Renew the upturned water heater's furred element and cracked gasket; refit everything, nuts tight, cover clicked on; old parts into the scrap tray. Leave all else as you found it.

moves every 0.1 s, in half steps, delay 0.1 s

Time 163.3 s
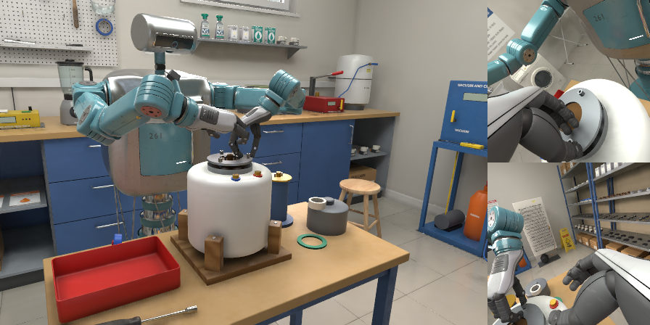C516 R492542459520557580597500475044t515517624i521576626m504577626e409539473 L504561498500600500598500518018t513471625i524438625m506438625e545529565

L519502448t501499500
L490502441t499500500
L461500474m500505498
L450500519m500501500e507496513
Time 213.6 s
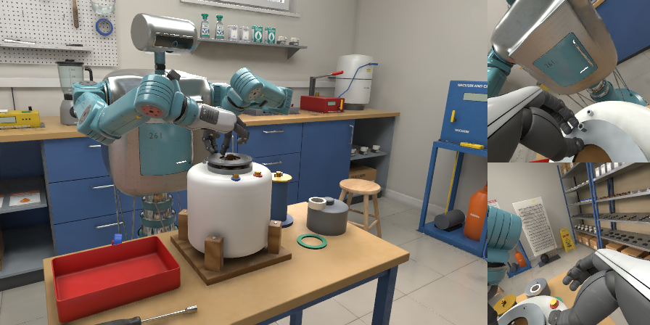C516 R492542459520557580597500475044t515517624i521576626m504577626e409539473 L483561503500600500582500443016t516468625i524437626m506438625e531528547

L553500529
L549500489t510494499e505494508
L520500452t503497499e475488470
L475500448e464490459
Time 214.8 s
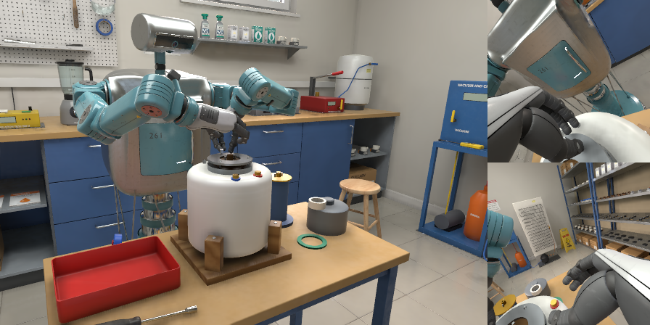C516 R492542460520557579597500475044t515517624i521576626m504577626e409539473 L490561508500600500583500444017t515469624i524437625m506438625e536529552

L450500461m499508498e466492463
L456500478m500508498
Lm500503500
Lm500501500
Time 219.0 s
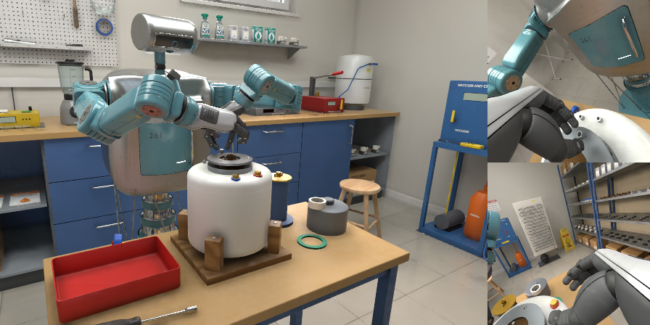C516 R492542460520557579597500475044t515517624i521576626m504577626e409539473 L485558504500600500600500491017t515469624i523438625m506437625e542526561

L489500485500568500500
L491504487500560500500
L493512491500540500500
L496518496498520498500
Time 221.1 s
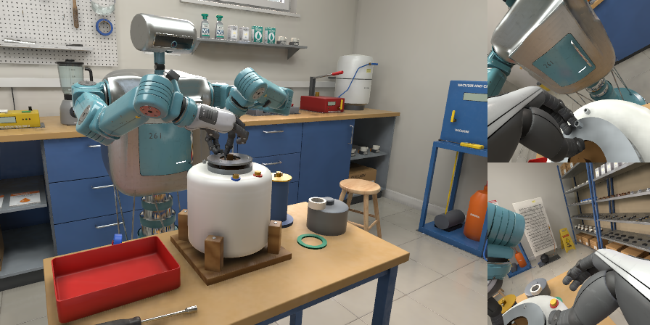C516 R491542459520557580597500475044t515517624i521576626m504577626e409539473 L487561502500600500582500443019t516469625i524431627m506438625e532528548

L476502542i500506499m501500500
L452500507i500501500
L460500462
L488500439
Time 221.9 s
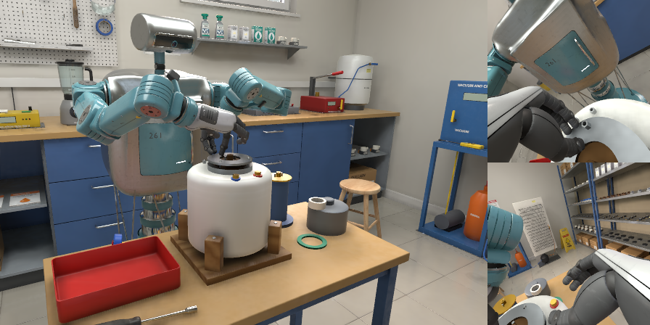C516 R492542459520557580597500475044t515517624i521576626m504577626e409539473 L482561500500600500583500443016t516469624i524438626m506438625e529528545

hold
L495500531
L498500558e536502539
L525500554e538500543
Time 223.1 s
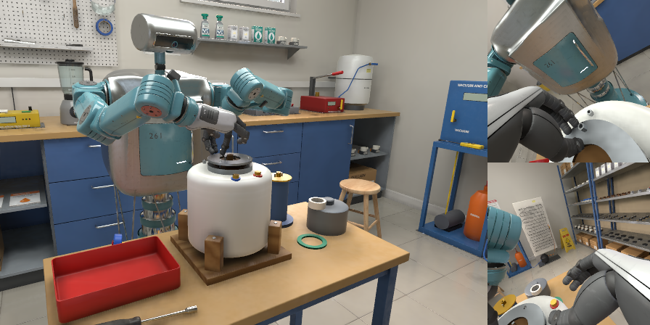C516 R492542459520557580597500475044t515517624i521576626m504577626e409539473 L483561503500600500582500443016t515468624i524437626m506438625e531528547

L553500529
L547500489t508494500m500500501
L520500452t503497500
L477500448t501499500
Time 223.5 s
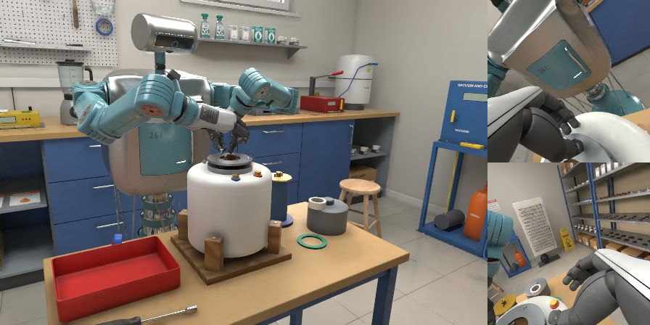C516 R492542460520557579597500475044t515517624i521576626m504577626e409539473 L490561508500600499583500444016t514469624i524438625m506438625e536528553

L450502465
L453502509m499506498
L478500548m500501499e525500528
L521498552
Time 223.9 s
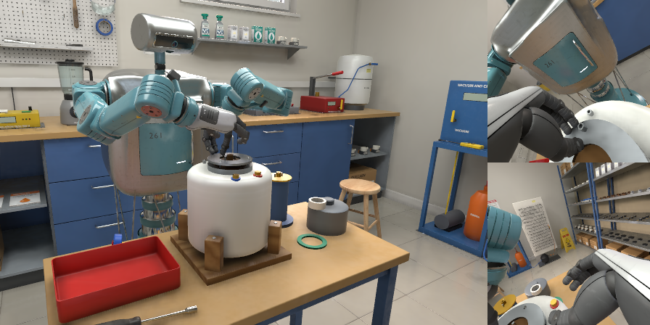C516 R492542459520557580597500475044t515517624i521576626m504577626e409539473 L483561503500600500582500443015t515468624i524437625m506438626e531529547

L553498529t502499500
L547500489t508494499
L520500452
L477500448t501499500
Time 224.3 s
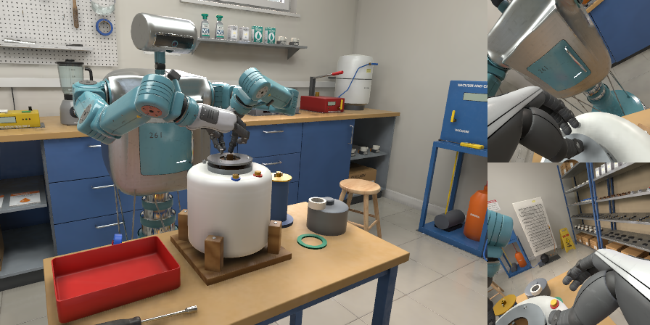C516 R492542460520557579597500475044t515517624i521576626m504577626e409539473 L490561508500600500583500444016t515469625i524438625m506438625e536529553

L450500461
L456500476m499508498
Lm500503499
Lm500501500
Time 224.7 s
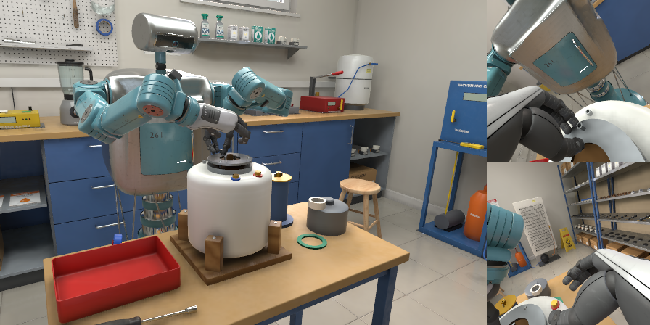C516 R492542460520557579597500475044t515517624i521576626m504577626e409538473 L483561501500600500582500443016t516468625i524437625m506438625e530528545

Lm500499500
hold
hold
L510500521e520496520
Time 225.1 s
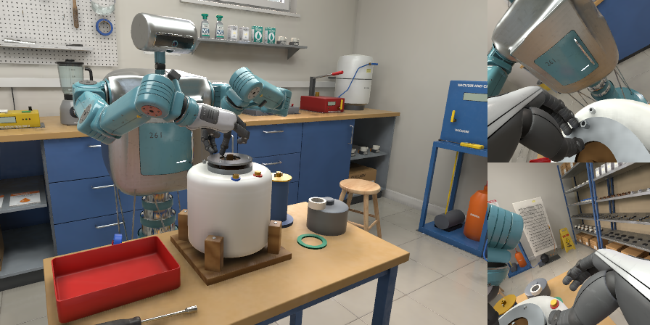C516 R492542460520557579597500475044t515517624i521576626m504577626e409538473 L483561500500600500583500444015t516468625i524438625m506438625e529528545

L522500538500494500500e536498537
L521500530500468500500e543502548
L513500509500444500500t499497500i500502500m500502500e541504550
L506500499500456502500t499494500i500505500m500504500e525502534
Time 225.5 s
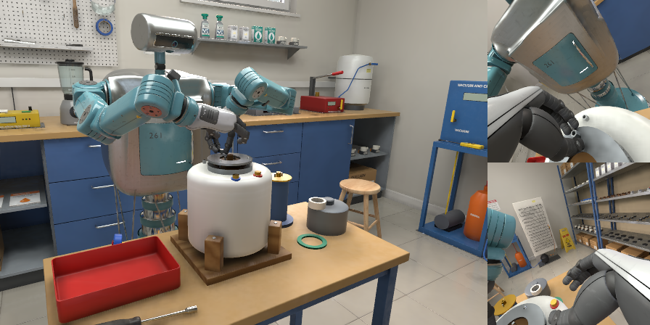C516 R492542460520557579597500475044t515517624i521576626m504577626e409539473 L486561505500600500587500451015t516468625i524438625m506438625e535528551

L502500498
Lt500494500i500505500m500504500
Lt500495500i500505500m500499500
Lt500495500i500501500
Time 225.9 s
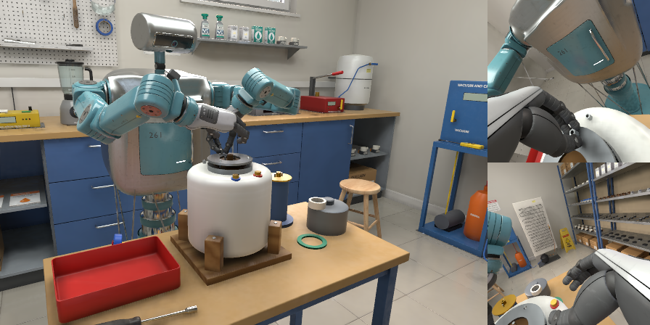C516 R492542460520557579597500475044t515517624i521576626m504577626e409538473 L487561505500600500595500469006t515463625i524442625m506442625e539528556

Lt500498499i500501499m500501499
Lt501495497i499503498m500504499
Lt501491496i499505498m500506498
Lt501493497m500504499
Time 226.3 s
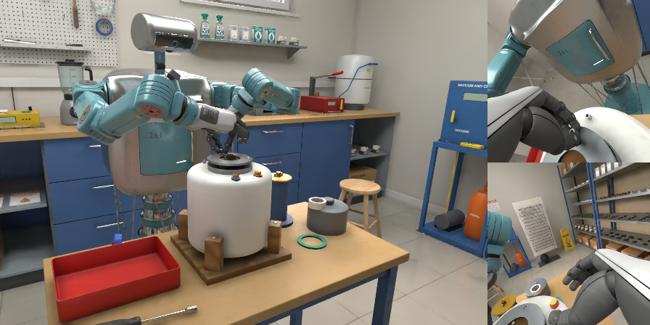C516 R492542459520557580597500475044t515517624i521576626m504577626e409538473 L487561505500600500595500469002t515460624i524444625m506442625e539528556

L500500500500494500500t501495498i499503499m500502499
L500500500500466500500m500501500
L500498502500438500500
L500496502500432500500
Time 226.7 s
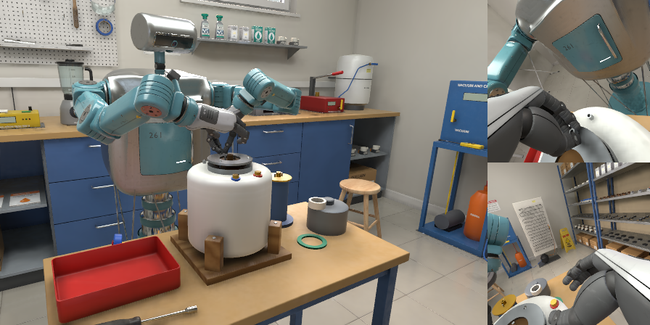C516 R492542459520557580597500475044t515517624i521576626m504577626e409538473 L487561505500600500599500485002t515460624i524444625m506443625e540529558

L500492500500444500500e524486544
L500486500500468500500
L500480498500488500500t502494499m500504498
Lt501493498i499503499m500506497
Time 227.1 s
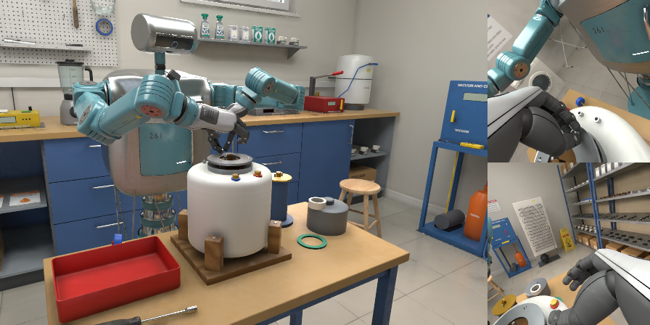C516 R492542460520557579597500475044t515517624i521576626m504577626e409539473 L487559506500600500598500518001t515459623i524445625m506441626e546527567

L500496500t500496499m500503499
Lt500497499
Lt499504502i501499501m500499502
Lt500501502i501502501m500503501
Lt500512502i501493501m500493501
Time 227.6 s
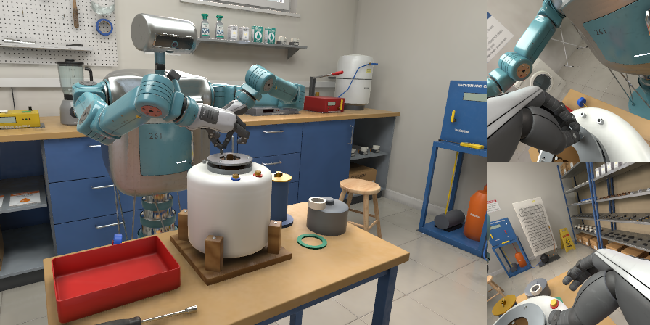C516 R492542459520557579597500475044t515517624i521576626m504577626e409539473 L487558506500600500598500518000t515457623i524445625m506445625e545526566

Lt500512500i500492500m500491500
hold
hold
Lt500502500i500498500m500499500
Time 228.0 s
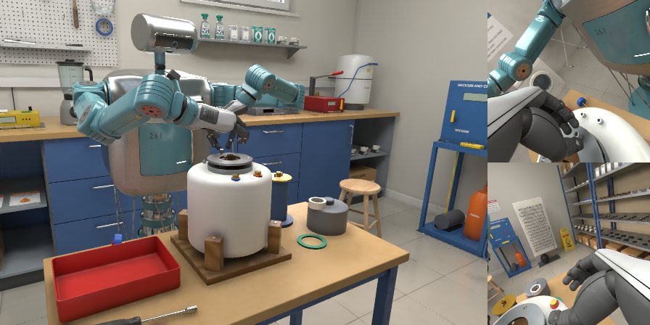C516 R492542459520557579597500475044t515517624i521576626m504577626e409539473 L487558506500600500598500518016t515468624i524438625m506437625e545526566

hold
L498500496500516500500t500499500i500501500m500501500
L493500489500544500500t500499500i500501500
L488500483500564500500
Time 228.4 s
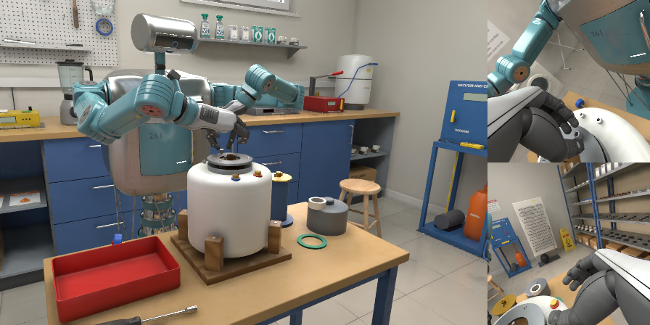C516 R492542460520557579597500475044t515517624i521576626m504577626e409539473 L487558505500600500600500510017t515469624i524437625m506437625e545526565

L486500481500572500500
L487500485500570500500e449494433
L489502487500566500500e450492440
L491508489500550500500e460496456
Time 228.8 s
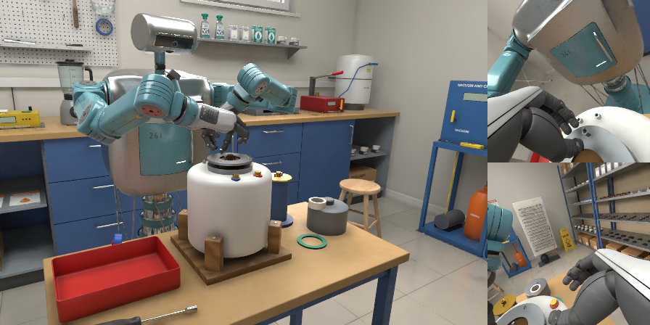C516 R492542459520557579597500475044t515517624i521576626m504577626e409539473 L484558502500600500592500460016t515469624i524438625m506437625e535527551

L495518492500528500500
L498516498500512498500
L500510500
hold
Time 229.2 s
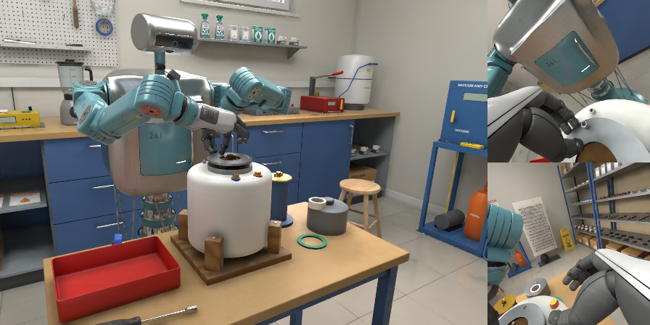C516 R492542460520557579597500475044t515517624i521576626m504577626e409539473 L483561501500600500582500443016t515469624i524438625m506437625e530527545

hold
hold
L529500509
L554500521
L540500542
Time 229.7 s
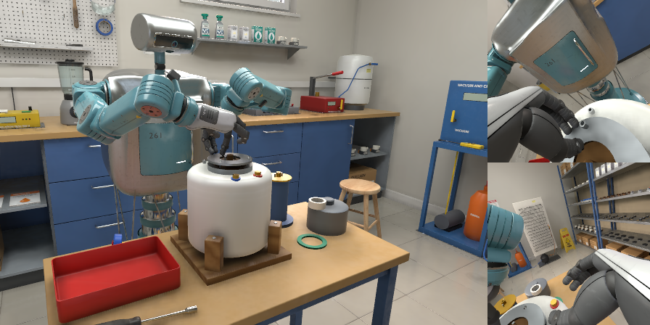C516 R492542459520557580597500475044t515517624i521576626m504577626e409539473 L485561501500600500582500443016t515469624i524438625m506437625e530527546

L511502557500500500500i499508498
L474502541i499505499
L450498503i500501500m500503499e486494483
L460500460
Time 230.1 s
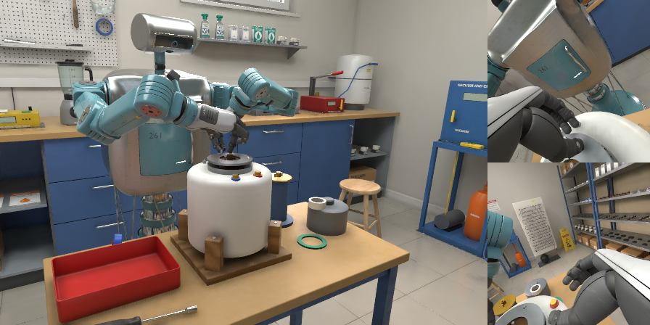C516 R492542460520557579597500475044t515517624i521576626m504577626e409539473 L487561509500600500583500444016t515469624i524438625m506437625e536529553

L492500440
L526500461t494496499
L552500501t497498500
L540500542t499499500
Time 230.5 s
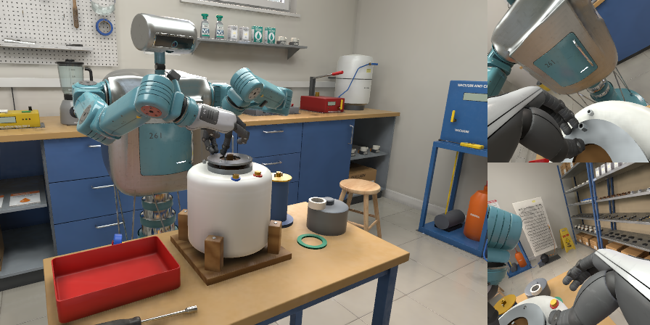C516 R492542459520557580597500475044t515517624i521576626m504577626e409539473 L485561501500600500582500443016t516469624i524438625m506438625e531528546

L514502559e539502547
L476504542i499505499m501500500
L452500507i500501500
L460500462
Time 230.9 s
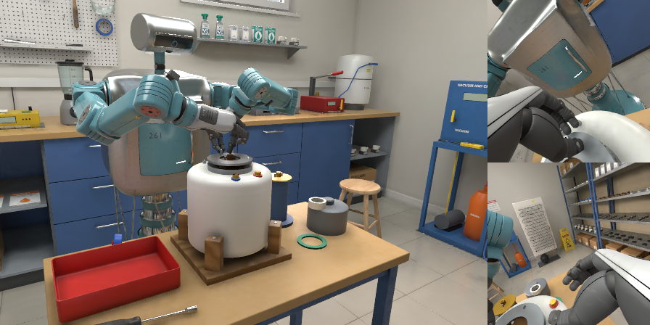C516 R492542459520557579597500475044t515517624i521576626m504577626e409539473 L487561509500600500583500444016t515469624i524438626m506437625e536528553

L488500439
L498500454t494496499
L500500482t497498499
Lt499499500
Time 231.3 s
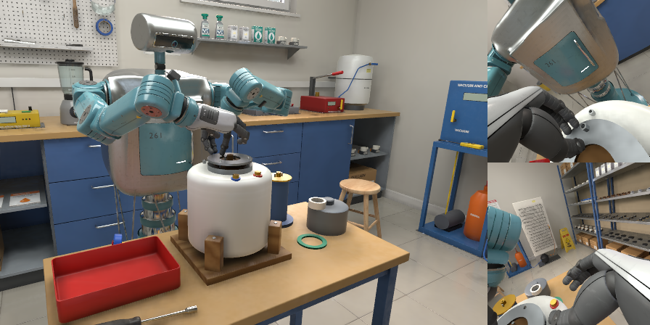C516 R492542459520557580597500475044t515517624i521576626m504577626e409539473 L483561501500600501583500444016t516469625i524438626m506438625e530528545

Lt499500500
hold
L498500516
L492500547e529500531
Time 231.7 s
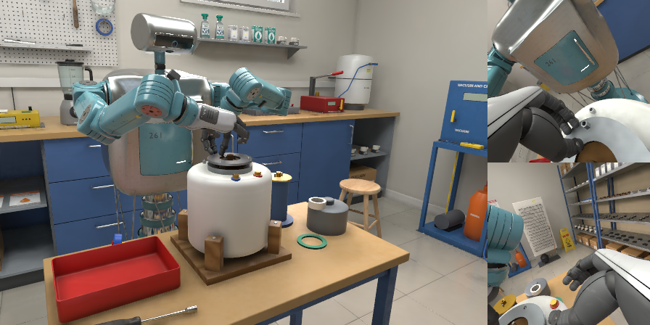C516 R492542459520557579597500475044t515517624i521576626m504577626e409539473 L483561500500600500582500443016t515469624i524438626m506438625e529528545

L509500557
L542500542
L553502509
L537500466t507494500
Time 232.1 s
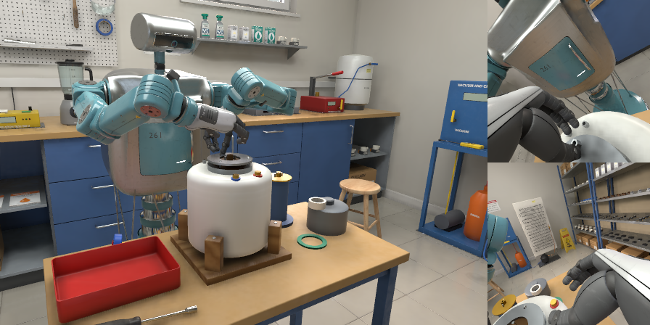C516 R492542459520557580597500475044t515517624i521576626m504577626e409539473 L486561509500600500582500443020t509473625i524438626m506438625e536529552

L499500446t502498500
L457500452
L451500489m499509497e482494480
L463500532m500503499e513498515
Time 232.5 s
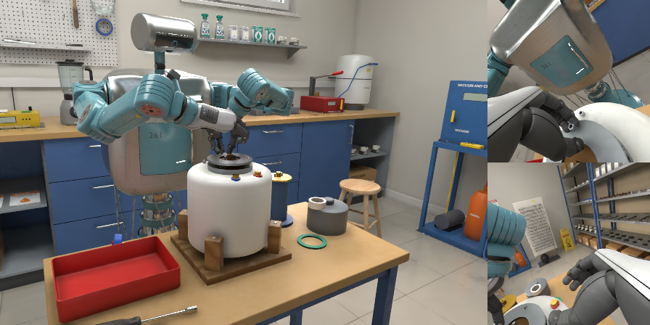C516 R492542460520557579597500475044t515517624i521576626m504577626e409539473 L487561502500600501582501443019t516468625i526433627m506436626e531529547

L499500554m500501500e536502539
L540500542t500501500m500499501
L555500509t507496500
L537498466t507494499
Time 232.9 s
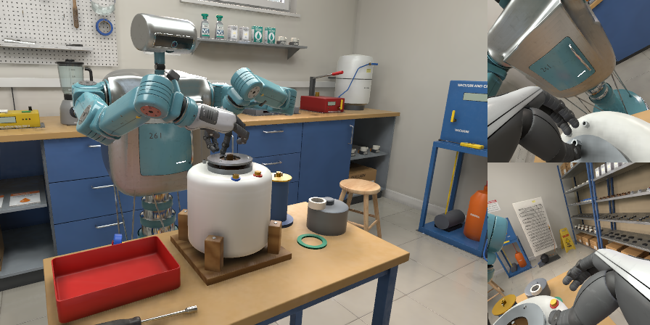C516 R492543459520557580597500475044t515517624i521576626m504577626e409539473 L486561509500600500582499443020t510473625i524438626m506438625e536528552

L497500446t502498500
L457502454t500499500
L451502489t499501500m499509497
L463500532e514498517
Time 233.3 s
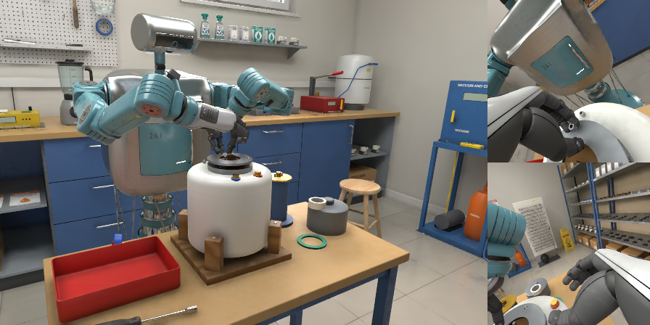C516 R492542460520557579597500475044t515517624i521576626m504577626e409539473 L486561502500600501582501443019t516468625i526434627m506435626e531528547

L499500554m500501499
L542500544
L555500509t507496500
L537500464t504495499
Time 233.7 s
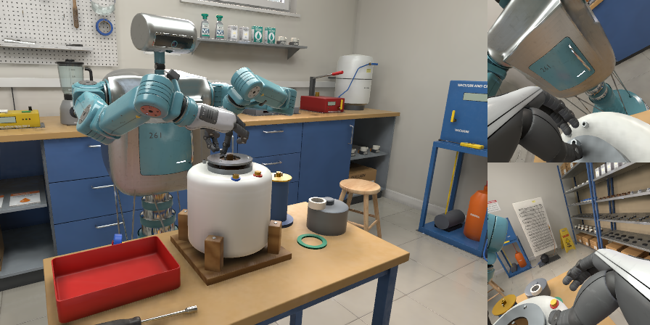C516 R492542459520557580597500475044t515517624i521576626m504577626e409539473 L486561509500600500582500443020t512473625i524438626m506438625e536529552

L497500446t501498500
L457500454
L453500470m499509497
L470500485m500503499
